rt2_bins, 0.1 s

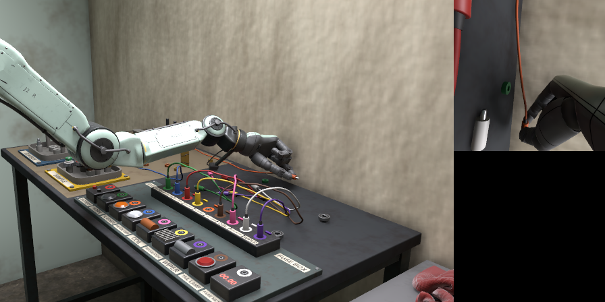R 727 -507 45, -8 -85 -53, 99 -14 9, 1, tips 18 41 149, 22 69 150, 8 53 80, -13 50 71. Base. Camera -566 -829 476, 89 36 -27, 38 -93 2

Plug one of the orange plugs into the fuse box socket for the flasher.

0 125 125 137 138 127 128 255 128 128 128 128 128 128 128 128 128 128 128 128 128 128 128
